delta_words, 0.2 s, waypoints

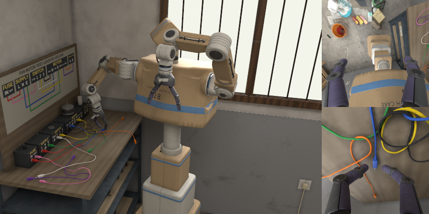R -365 949 1904, 15 95 26, -85 0 53, 30, tips 0 -24 146, 0 23 147. L 31 529 1305, 0 100 0, -90 0 44, 126, tips 0 75 146, 0 -74 147. Base. Camera 981, 1 38 92, 100 -3 0

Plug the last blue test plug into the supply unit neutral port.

R down 13 tipaway 0 close 8t500504500i500495500 L right 0 B500500500
